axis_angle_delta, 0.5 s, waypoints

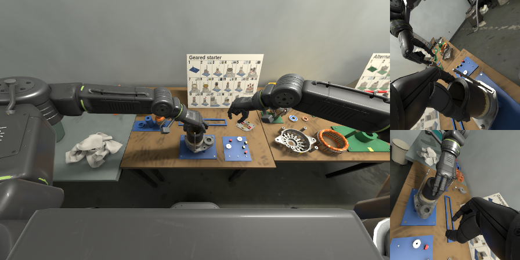R 449 -160 217, 0 0 -100, 57 82 0, 12, tips 12 22 105, 13 57 106, 6 36 62, -8 34 55, -18 33 50. L 432 1 164, 14 -3 -99, 1 100 -3, 70, tips 11 1 105, 19 -82 106, 5 -81 106, -9 -36 47, -18 -36 43. Base. Head 0 56. Camera 124 -1 624, 56 0 -83, 0 -100 0

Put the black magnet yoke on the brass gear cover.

right position: 0.0 0.0 0.0; gripper: 1.2; thumb: 0.0 0.0 0.0; index: 0.0 0.0 0.0; middle: 0.0 0.0 0.0; ring: 0.0 0.0 0.0; little: 0.0 0.0 -0.1
left position: 0.0 0.0 0.2; rotation: -0.92 0.36 -0.16 0.3; gripper: 5.5; thumb: 0.2 -3.3 -0.2; index: -0.2 1.5 0.2; middle: 0.0 1.7 -0.1; ring: 0.0 0.1 0.1; little: 0.0 0.0 0.0
base: 0.0 0.0 0.0
head: 0.0 -0.1
